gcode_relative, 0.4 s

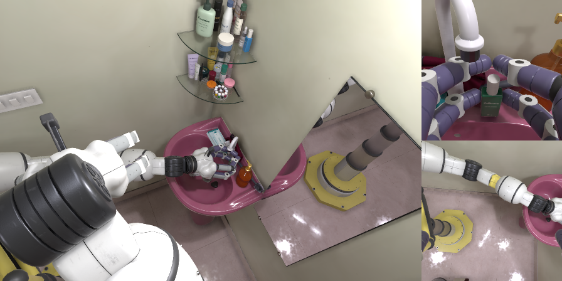R 417 -214 1611, 22 53 -82, 95 -30 6, 202, tips 29 -117 235, 29 116 235, -29 116 235, -29 -116 235. L 1031 -281 973, 84 -42 -34, -42 -91 8, 1, tips 29 13 232, 29 -13 232, -29 -27 235, -29 27 235. Camera 356 -546 2171, 47 30 -83, 67 -73 12

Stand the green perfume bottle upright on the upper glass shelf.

T1 G91 G1 X0.1 Y0.1 Z0.0
T2 G91 G1 X-37.1 Y4.1 Z6.4 A0.0 B0.0 C1.0 S1.6
T2 M100 (thumb) 0.0 6.4 2.0
T2 M100 (index) 0.0 -7.8 4.0
T2 M100 (middle) 0.0 -8.4 3.7
T2 M100 (ring) 0.0 9.1 3.4
